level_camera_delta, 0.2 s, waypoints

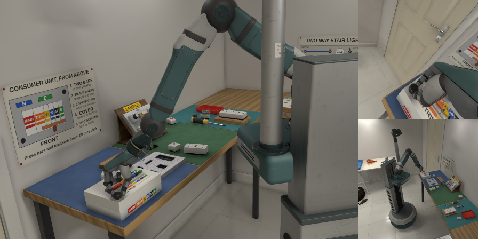R -217 506 883, -4 99 -16, -98 -1 19, 3, tips 9 36 122, 15 62 125, 7 45 62. Base. Camera 586, -2 31 95, 100 6 0

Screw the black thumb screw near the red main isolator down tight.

R499499499500500500497t518536481i508464482m500500500 B500500500
